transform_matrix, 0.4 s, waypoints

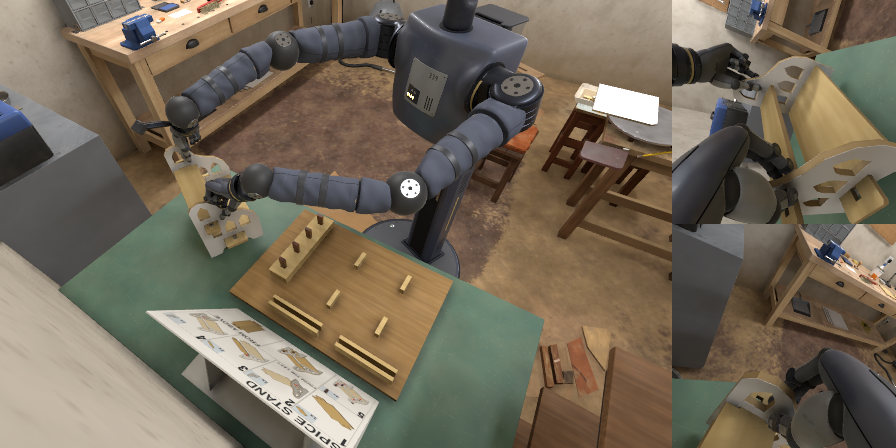R 708 -321 1014, 8 -2 -100, -8 -100 1, 2, tips 15 36 124, 24 53 125, 6 53 126, -10 41 58, -20 38 54. L 705 -64 998, 48 -10 -87, 2 99 -10, 2, tips 14 -39 124, 24 -55 125, 7 -57 125, -10 -42 57, -21 -38 54. Base. Camera 773 584 1653, -34 -53 -77, -83 55 -1
right matrix: 0.994 -0.080 0.078 0.708 -0.079 -0.997 -0.016 -0.321 0.079 0.010 -0.997 1.014; gripper: 0.002; thumb: 0.015 0.036 0.124; index: 0.024 0.053 0.125; middle: 0.006 0.053 0.126; ring: -0.010 0.041 0.058; little: -0.020 0.038 0.054
left matrix: -0.875 0.021 0.484 0.705 -0.031 0.995 -0.099 -0.064 -0.483 -0.101 -0.870 0.998; gripper: 0.002; thumb: 0.014 -0.039 0.124; index: 0.024 -0.055 0.125; middle: 0.007 -0.057 0.125; ring: -0.010 -0.042 0.057; little: -0.021 -0.038 0.054
base: 0.000 0.000 0.000

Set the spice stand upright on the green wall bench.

right matrix: 0.993 -0.081 0.081 0.708 -0.080 -0.997 -0.016 -0.320 0.082 0.009 -0.997 0.986; gripper: 0.000; thumb: 0.021 0.075 0.102; index: 0.019 0.035 0.116; middle: 0.004 0.031 0.113; ring: -0.010 0.042 0.058; little: -0.019 0.038 0.054
left matrix: -0.874 0.022 0.485 0.705 -0.031 0.994 -0.100 -0.063 -0.485 -0.103 -0.868 0.971; gripper: 0.000; thumb: 0.020 -0.077 0.102; index: 0.019 -0.035 0.116; middle: 0.005 -0.039 0.115; ring: -0.011 -0.042 0.057; little: -0.020 -0.038 0.054
